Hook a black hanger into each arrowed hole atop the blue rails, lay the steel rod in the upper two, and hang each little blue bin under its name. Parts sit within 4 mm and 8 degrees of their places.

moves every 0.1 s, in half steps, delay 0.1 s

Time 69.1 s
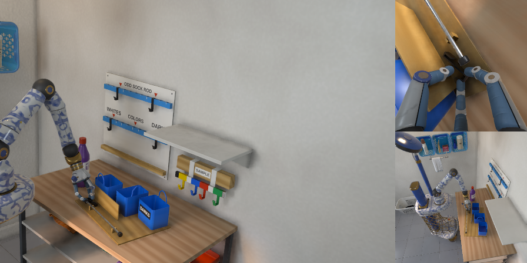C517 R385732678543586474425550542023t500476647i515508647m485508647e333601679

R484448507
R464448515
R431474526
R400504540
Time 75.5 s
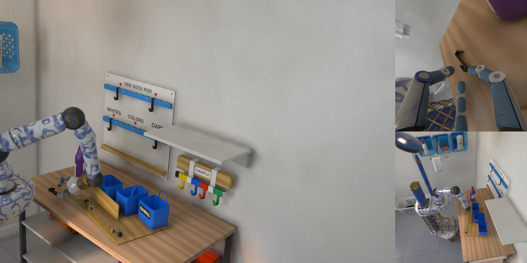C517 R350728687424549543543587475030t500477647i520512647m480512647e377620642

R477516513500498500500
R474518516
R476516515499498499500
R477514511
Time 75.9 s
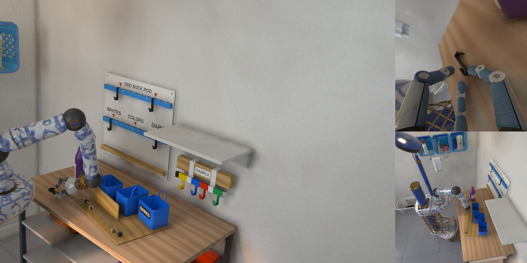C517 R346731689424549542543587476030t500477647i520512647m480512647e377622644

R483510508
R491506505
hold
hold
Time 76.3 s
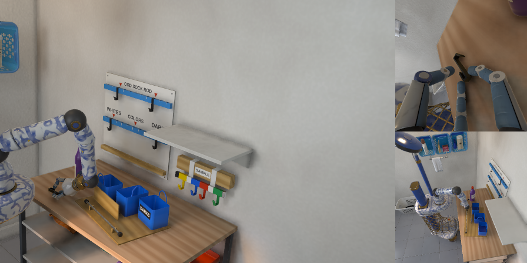C517 R342733691424550541543587475030t500477647i520512647m480512647e378624645

hold
Ri496498501m504497501
hold
Ri496497500m504497500
Ri494497499m506497499
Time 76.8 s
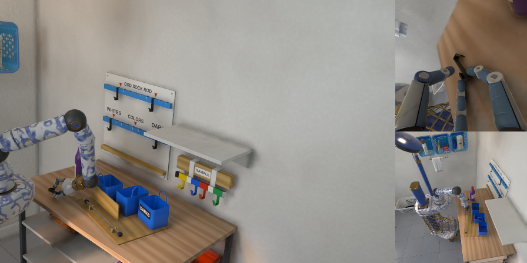C517 R342733691424550541544587475026t500477647i518510648m483510648e378624645

Ri495497499
hold
Ri496498499m503499499
Ri495498498m504498498
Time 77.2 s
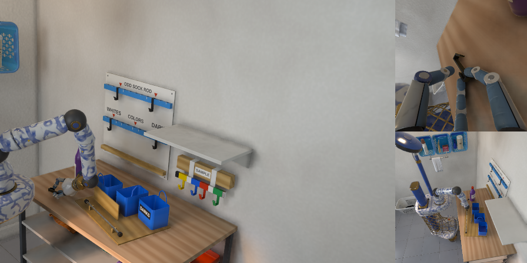C517 R342733691424550541544587475020t500477647i514507647m487507647e378624645

Ri493497498m506498498
Ri492497497m507498497
Ri492498497m508498497
Ri491499496m509499496
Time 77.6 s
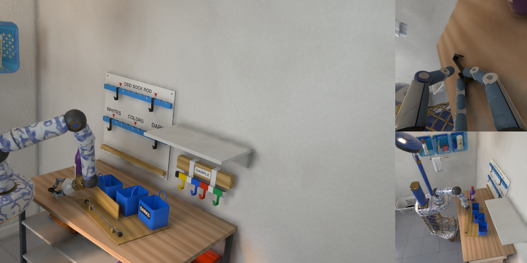C517 R342733691424550541544587475018t500477647i512506647m487506647e378624645

R499496499501500499500
R500484500509496495500
R501472501519490488500
R501478504537480476500
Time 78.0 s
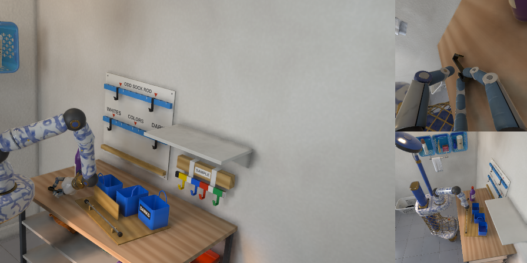C517 R343731691425550542547586480018t500477647i512506647m487506647e377622644

R503488506552472465500
R505492506556468461500
R504492504558468459500
R503494506556468458500
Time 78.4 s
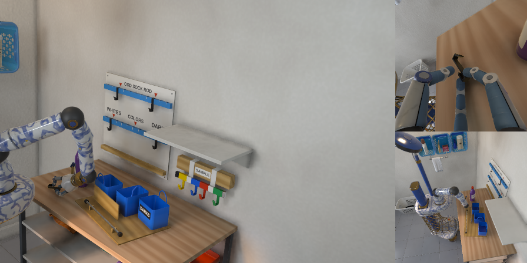C517 R343728693429553547568570522018t500477647i512506647m487506647e377619637

R503494506555468456500
R504494507554466455500
R504494504554466455500
R504494504552466453500
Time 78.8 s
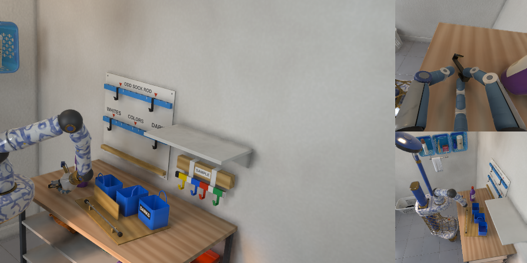C517 R344727694436556552574528561018t500477647i512506647m487506647e379619627

R504496504551466452500
R505498506548466455500
R510500505541470459500
R518510502525482474500
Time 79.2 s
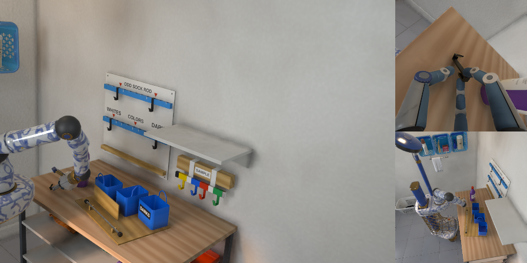C517 R345727696442557558557479579018t500477647i512506647m487506647e380622615

R523518498512494489500
R523522498
R517520498500500500500
R509512497i500501500m502502500
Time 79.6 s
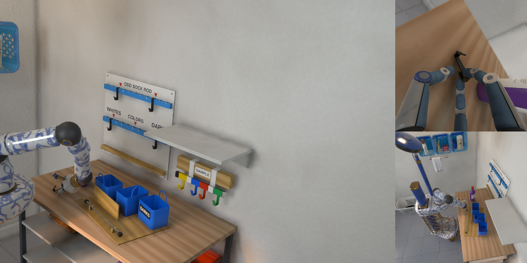C517 R350730695443557560551467580018t500477647i512506646m487505647e382627611

R503504500499500499500m504503499
Rm506504498
Rm508504497
Ri499500500m506501498
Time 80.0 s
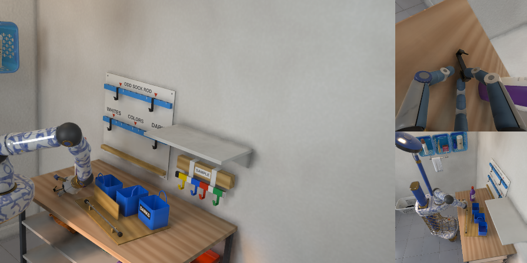C517 R351732695443557559550467580020t500477647i513508647m487508647e382628612

R503498500i499499500m501500500
R504498499t500499500i499499500m498499500
R507500499t500498500i500500499m498499500
R511500497t500497500i501501500m498500500
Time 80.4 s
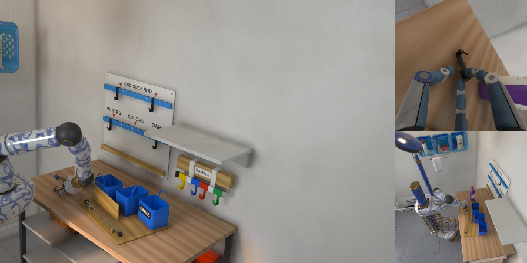C517 R351731695444557559550467580022t500476647i514508647m486508648e382628612

R514500498t500497500i502501500m498501500
R517498498i503502500m497502500
R517486498t500501500i505503500m496503500
R517472498499500499500t500503500m496503500
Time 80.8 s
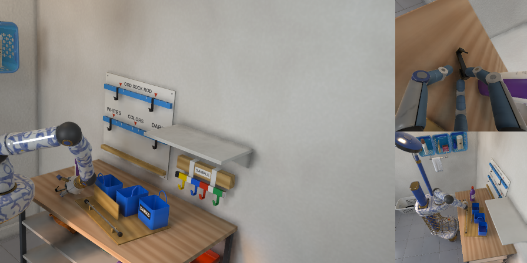C517 R355731695444557559550467580027t500473647i516510647m483509648e382628612

R510464502487502493500t500503500m497502499
R501464507472506482500t500502500m499501499
R494478511457512472500
R491490511449516463500
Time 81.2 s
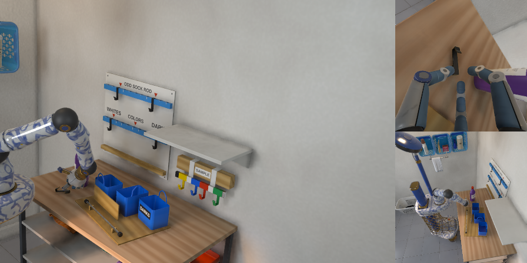C517 R356724695451570552550474583030t500476647i520512647m480511647e377615617

R491496514445518459500
R491496514446518457500e370420645
R492496515450518459500e365446633
R494496514454516461500e368470622
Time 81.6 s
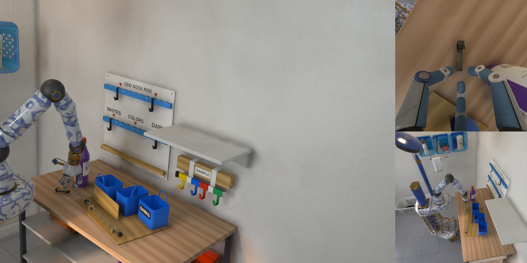C517 R356725696480595522556492582030t500477647i520512647m480511647e355594645

R495498513464514465500e387488596
R497498508475510474500e415500570
R500500503485506487500
hold
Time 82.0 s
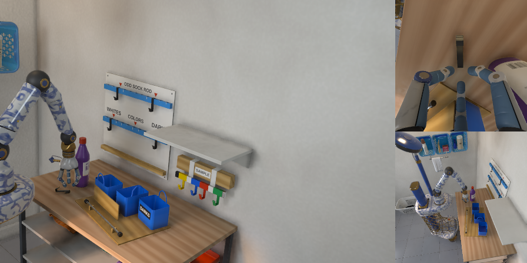C517 R355724698502600500563498578030t500477647i520512647m480511647e332590665

R501502499497500497500
hold
hold
hold
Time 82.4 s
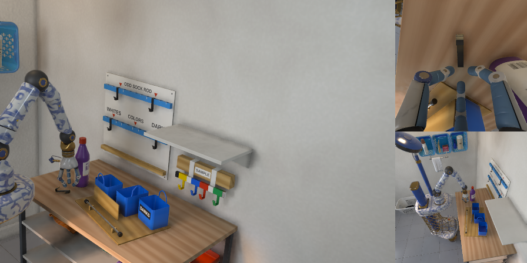C517 R356725698504600499563499578030t500477647i520512647m480511647e329590667

hold
hold
R501516499500498500500
R504532499
R506538497500498500500
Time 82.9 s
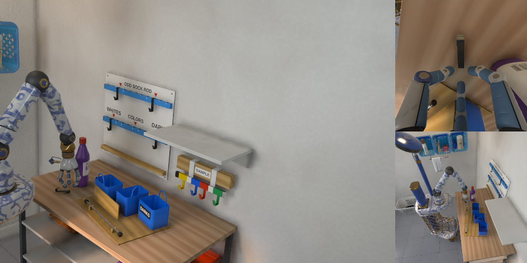C517 R356727697504600498562499578030t500477647i520512647m480511647e330591668

R504534499501498501500
R501528499
R501522499
R500512500
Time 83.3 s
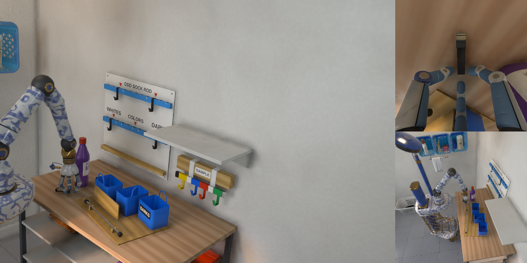C517 R357734697503600499562499579030t500477647i520512647m480511647e334596672

R500504500
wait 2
Rt500508500i496497501m505498501
hold
Rm505497500
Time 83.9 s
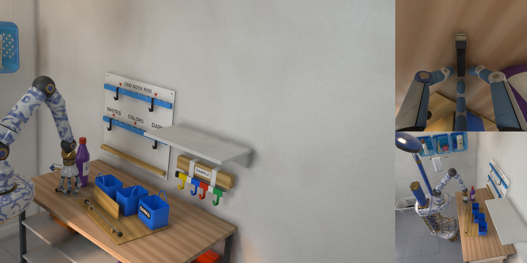C517 R357735697503600499562499579028t500478647i519512647m481511647e335597673

Ri494497499m504498499
Ri494496499
Ri494496498
Rt500501499i494495498
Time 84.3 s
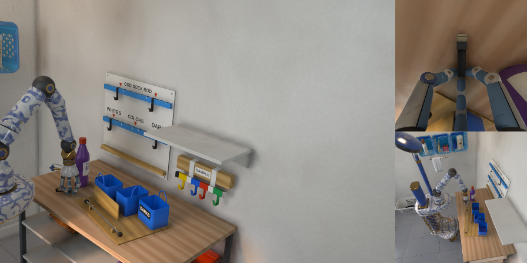C517 R357735697503600499562499579016t500484647i514509648m486508647e335597673

Ri493494497
Rt500504498i493494496
Rt500506497i492493495
Rt500508497
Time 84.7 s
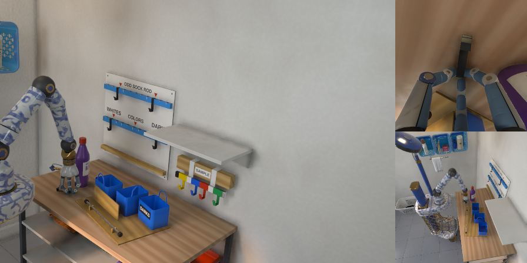C517 R357735697503600499562499579015t500482647i511507647m487508647e335597673

Rt500509496i494492496
R500496500
R501480499500498497500
R506460500502496496500
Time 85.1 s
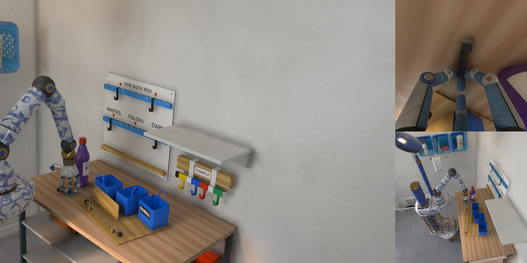C517 R357735697503600499562499579013t500484646i510508647m487508647e335597673

R517438500507492493500
R531420501513488488500
R541404503517482484500
R548392510519478479500
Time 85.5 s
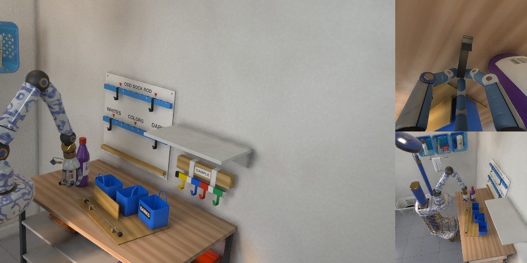C517 R361723697509599505557491582013t500484646i510508647m487508647e330588664

R555390520519478476500
R557394531521478475500
R560398543519478474500
R562404551518478472500
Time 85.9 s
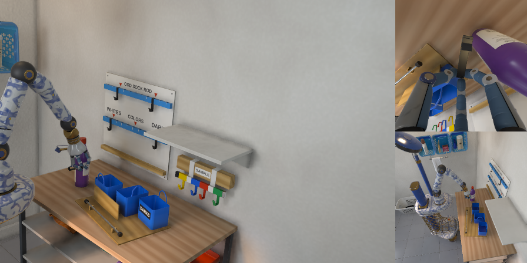C517 R372699702523595522539470587013t500484646i510508647m487508647e323578647

R563408556519478471500
R562410557521478469500
R562410560519480468500
R563414564519480465500
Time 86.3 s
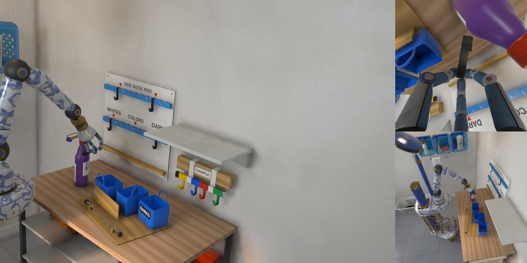C517 R386679714537584539516452586013t500484646i510508647m487508647e320576641

R565420568519480462500
R563424573518480461500
R563428578518480458500
R566432581518480455500
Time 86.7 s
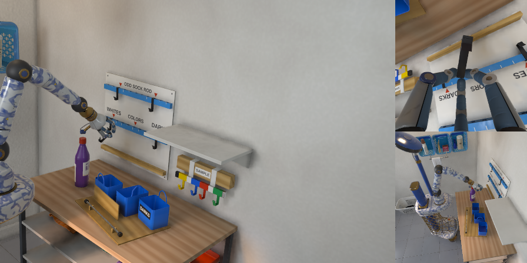C517 R401661729550566556489441580013t500484646i510508647m487508647e323577642

R563446587520482451500
R557464589521482450500
R536506587520484448500e530550587
R519544578518488450500
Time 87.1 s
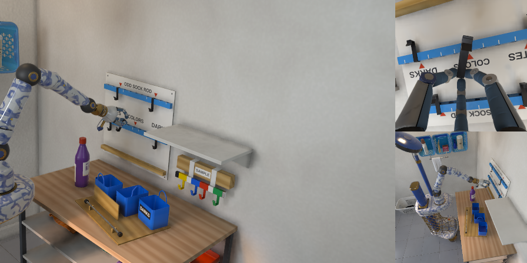C517 R415648748559539570458441569013t500484646i510508647m487508647e328582653

R514548567515494461500
R515534554509496475500
R517518536
R515508524
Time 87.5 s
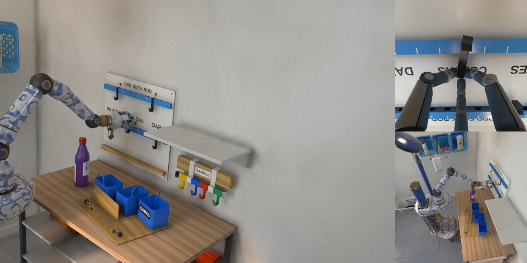C517 R420655763562515577438450560013t500484646i510508647m487508647e334595670

R508502512
hold
hold
hold
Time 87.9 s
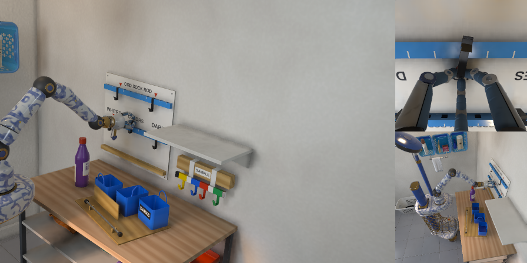C517 R422656766562514577437450560013t500484646i510508647m487508647e336597673

hold
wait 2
R500504503490496487500
R498510504484492477500
R500514503488494481500
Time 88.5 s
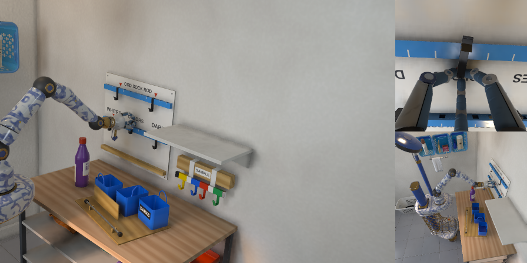C517 R421657766561513578433457560013t500484646i510508647m487508647e336598673

R501518501495496491500
R500520500497498497500
R500516500
R499510499
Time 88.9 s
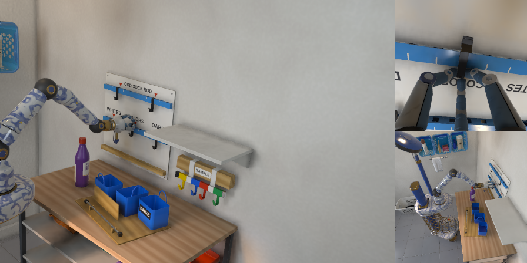C517 R422660767560513579429464560013t500484646i510508647m487508647e336600675

hold
Rt500501500i501497499
R500500500i502495499
Rt500501501i503493499
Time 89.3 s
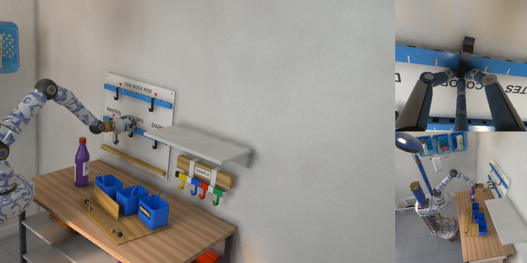C517 R422661767560513579429464560014t500484647i509508647m487508647e337600676

Rt500503500i502492498
Rt500505499
Rt500507497i501492498
Rt500508495
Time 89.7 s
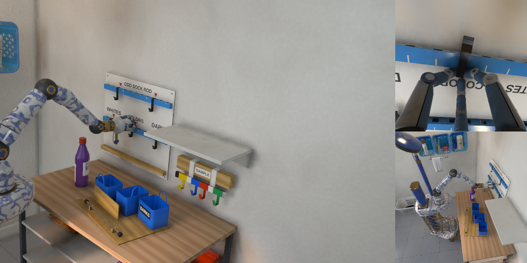C517 R421661767560513579429464560014t500483648i510507646m487508647e336600676

Rt500508495i500491498
Rt500507495i499491498
Rt500505497i497495499
Rt500502499i500498499
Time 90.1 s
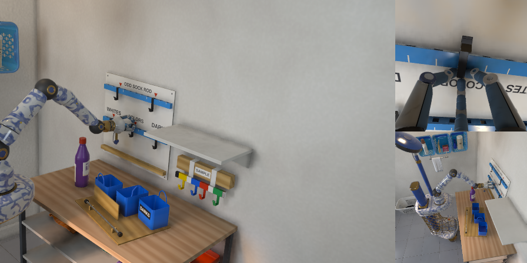C517 R421661767560513579429464560013t500484646i510508647m487508647e337600676

R499500499t500500501i501500500
R499498499t500499501i502500500m499501500
R496496496t500498500i503500500m498501500
R485492481t500498500i503501500m497502500
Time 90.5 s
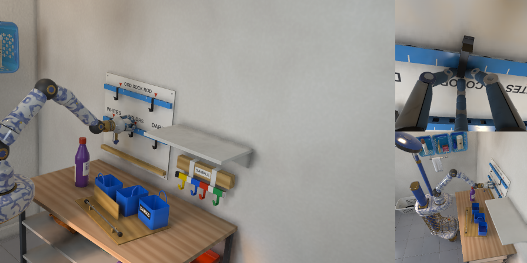C517 R421661766560513579429464560016t500483647i511509647m486509647e336600675

R474488464500500503500t500495499i507503499m494503500
R472490444498502516500t500495500i507503500
R475496427495506530500i506502500
R484508410493512548500t500499500
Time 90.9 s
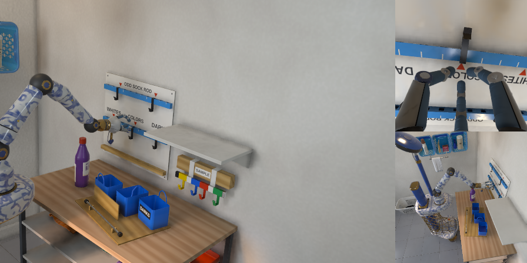C517 R416659757560519578433459562028t500477647i518511647m481511647e333594670

R494522395490516559500
R498536387490516556500
R499544383492518546500
R499550383490518542500
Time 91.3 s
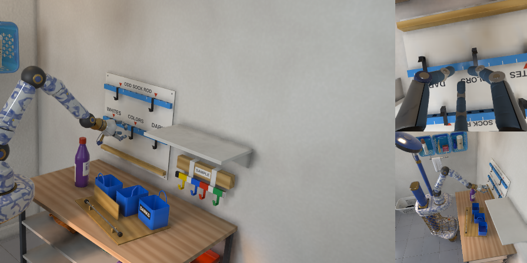C517 R414666735556545569460441570030t500477647i520512647m480512647e332584653

R498552384489518541500
R499554383490520539500
R499552385490520539500
R498544408491518531500
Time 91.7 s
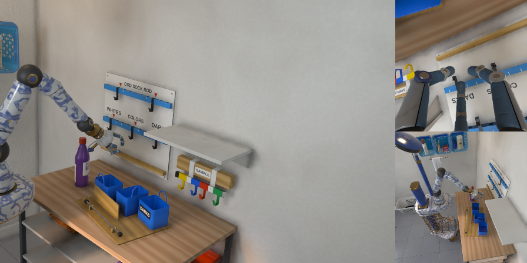C517 R412677710549564559488438577030t500477647i520512647m480512647e334580639

R502532429492514521500
R499530443494512520500
R502530441495512518500e518506461
R501538422494516522500
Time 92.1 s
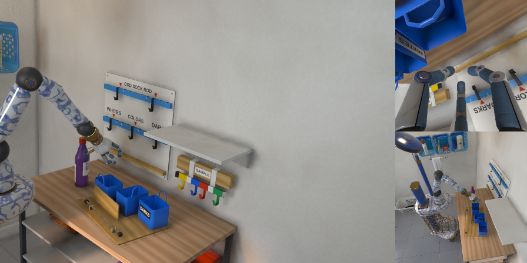C517 R412684694543574551507441580030t500477647i520512647m480512647e339580627

R496552402489522529500
R495558389485526534500
R498560384485528534500
R498560384484530532500
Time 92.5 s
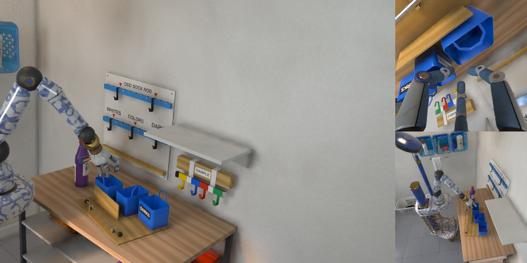C517 R411695673534586539531451581030t500477647i520512647m480512647e338580629

R498560387484530532500
R497560395482532531500
R498560405479534531500
R499554424477534528500
